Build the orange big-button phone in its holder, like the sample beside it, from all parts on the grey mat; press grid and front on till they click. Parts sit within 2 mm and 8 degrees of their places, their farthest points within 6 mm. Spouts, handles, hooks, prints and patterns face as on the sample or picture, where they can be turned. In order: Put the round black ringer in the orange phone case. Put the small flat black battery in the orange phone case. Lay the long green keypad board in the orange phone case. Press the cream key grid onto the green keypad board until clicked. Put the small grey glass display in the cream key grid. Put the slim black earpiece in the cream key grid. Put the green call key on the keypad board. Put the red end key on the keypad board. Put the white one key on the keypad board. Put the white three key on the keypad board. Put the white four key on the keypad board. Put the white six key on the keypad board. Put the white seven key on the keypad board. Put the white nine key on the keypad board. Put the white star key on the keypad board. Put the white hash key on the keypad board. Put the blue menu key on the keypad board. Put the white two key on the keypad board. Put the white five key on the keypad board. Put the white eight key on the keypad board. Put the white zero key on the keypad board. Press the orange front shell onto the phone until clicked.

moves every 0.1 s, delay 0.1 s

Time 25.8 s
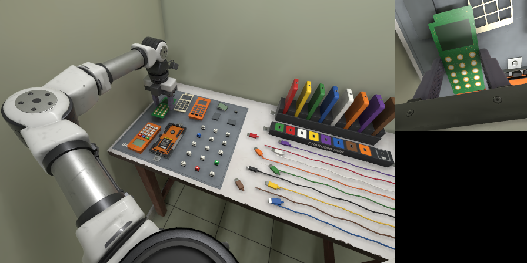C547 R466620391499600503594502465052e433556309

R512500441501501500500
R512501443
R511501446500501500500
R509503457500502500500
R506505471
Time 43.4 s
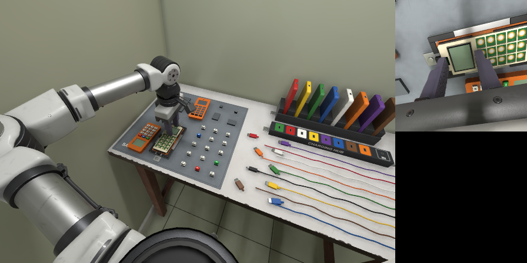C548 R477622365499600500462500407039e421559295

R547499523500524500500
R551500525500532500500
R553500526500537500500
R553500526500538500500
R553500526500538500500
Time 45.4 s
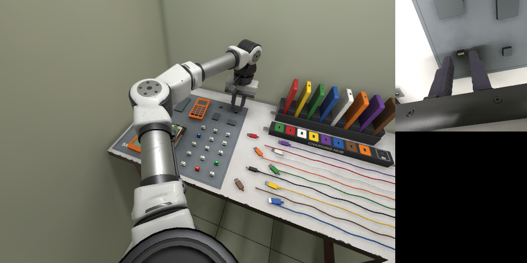C547 R539623396500600500407500537023e474567334

R500509501
R500506501
R500503500
hold
hold
R500500500500500500486
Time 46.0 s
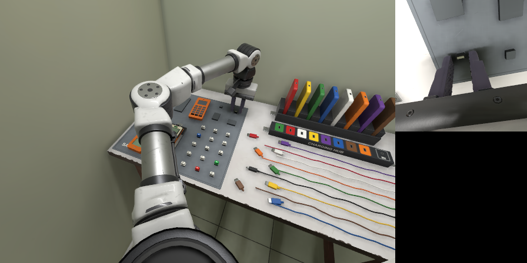C547 R539627396500600500407500537023e474569335

hold
hold
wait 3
R500499500
R500494500
R497488499
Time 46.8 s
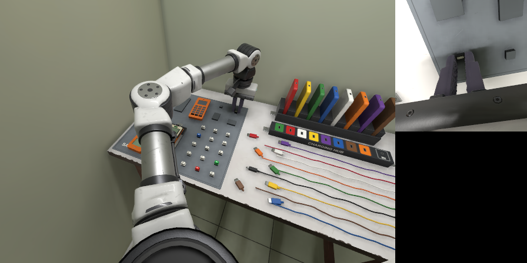C547 R539626396500600500407500537013e474569335

R485485494
R470485488
R457490483
R451496481
R448500479
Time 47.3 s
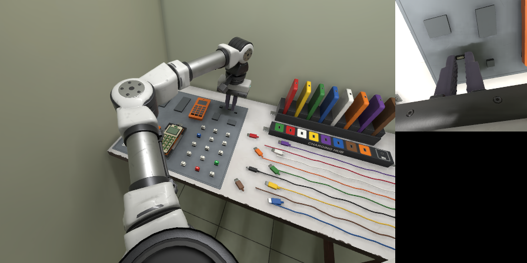C547 R529620392500600501407500537013e463565331

R448500479
R448500479
R448500479
R448500479
R449500479
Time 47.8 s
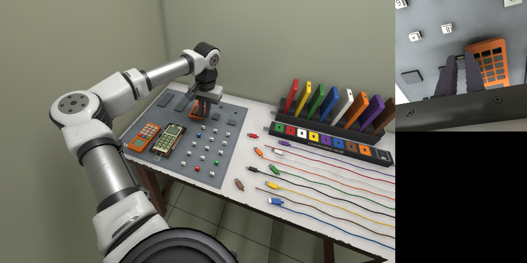C547 R506620382500600500407500537013e440565317

R452501481
R457502483
R469505488
R482506493
R493505497
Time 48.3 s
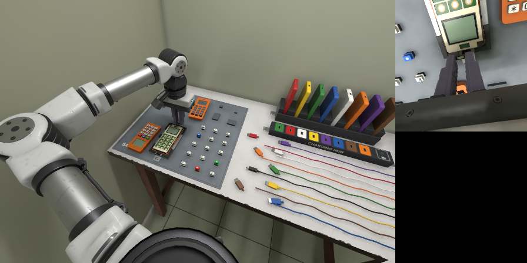C547 R481621372500600500407500537013e425565302

hold
hold
hold
R501502500
R501504499
R500504499
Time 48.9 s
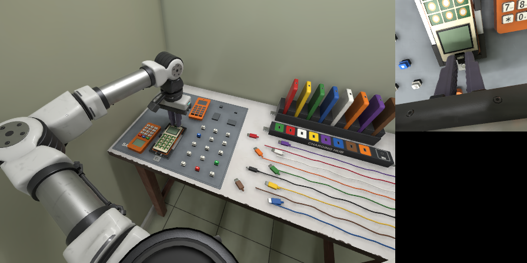C547 R479623371500600500407500537013e424566300

R500503499500500500511
R500502500
hold
hold
R499500500
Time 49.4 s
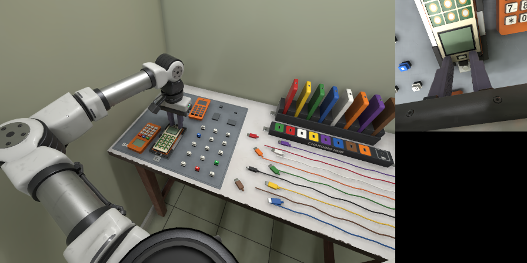C547 R479624371500600500407500538024e423566300

R500495500
R502490497
R512490487
R523495475e499499498
R531498465
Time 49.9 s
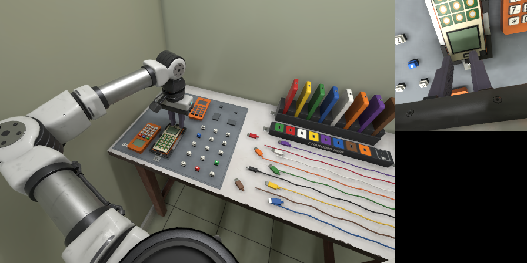C547 R482621368500600500407500537024e423565300

R535499461
R536500459
R537501459
R537500459
R536500460
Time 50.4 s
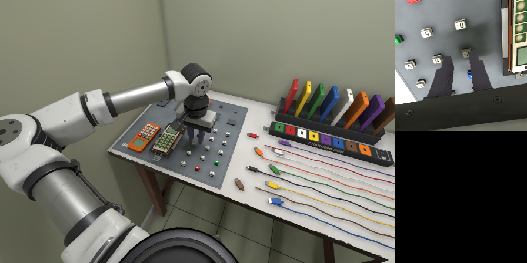C547 R500620348500600500407499537024e424563300

R533501463
R529503467499501500500
R521505477
R512507487
R504505495500500499500
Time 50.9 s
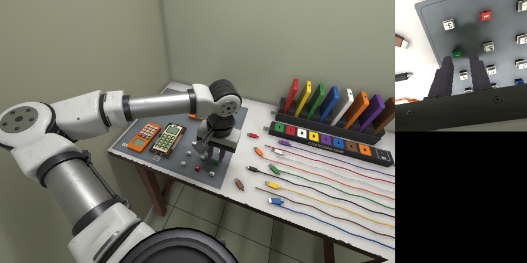C547 R514621333499600500408499538024e428561305

hold
hold
hold
R501504501
R501508502499499501500
R501509501
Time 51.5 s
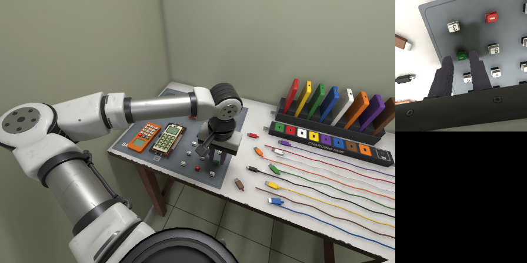C547 R515623332500600500408500538024e429562306

R500507501
hold
hold
R500500500
R500500500500500500485
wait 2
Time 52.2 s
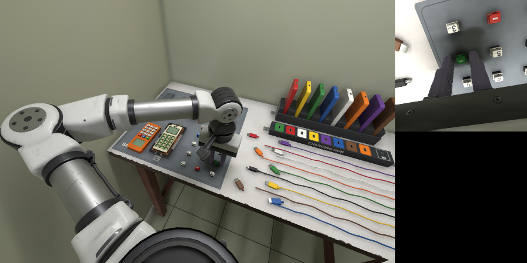C547 R515626332499600499407500537024e429563307

hold
hold
hold
R500497500
R500491500
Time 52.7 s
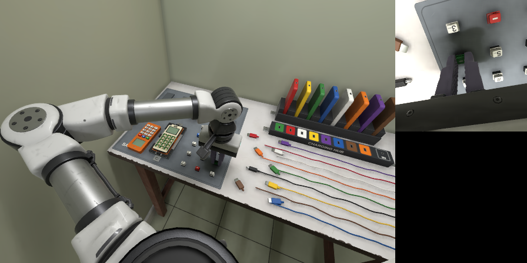C547 R515626332499600499407500537012e429563307

R493485504
R482482511
R469484519
R460491525
R454498528
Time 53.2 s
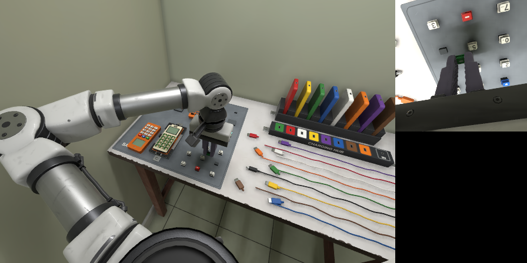C547 R506618337499600499407500537011e426561302

R452501529
R452500529501500500500
R453500529
R455500528
R458501526
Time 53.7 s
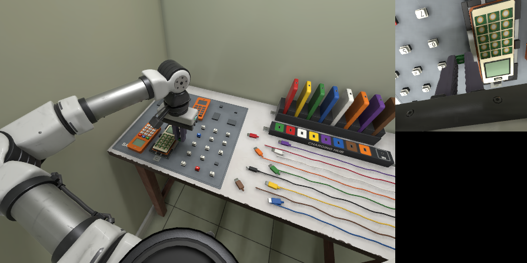C547 R482618352500600499407500538011e418564291

R467502521
R478505514
R489505507
hold
R499500501
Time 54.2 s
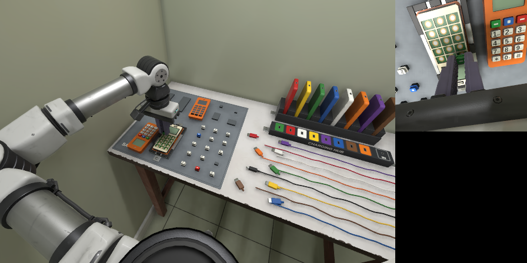C547 R470620359500600500407500537011e416566288

hold
hold
R500503500
R500505501
R500507501
R500505500
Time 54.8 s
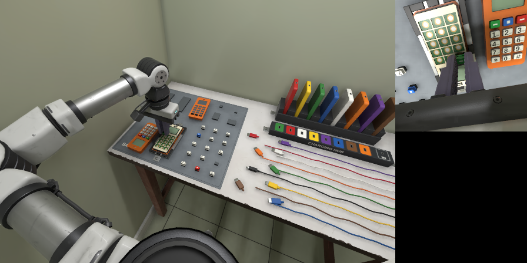C547 R470621360500600500407500537011e416567288

R500504500
R500502500500500500511
hold
hold
hold
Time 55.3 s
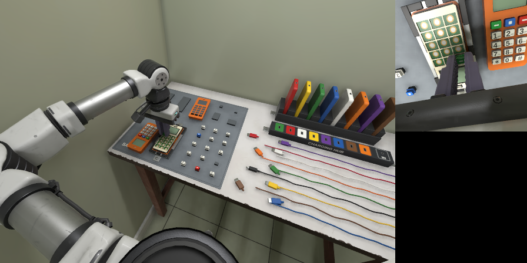C547 R470622360500600500407500537013e416568288

R500500500
hold
R500498500
R500494499
R503489497
R513489485
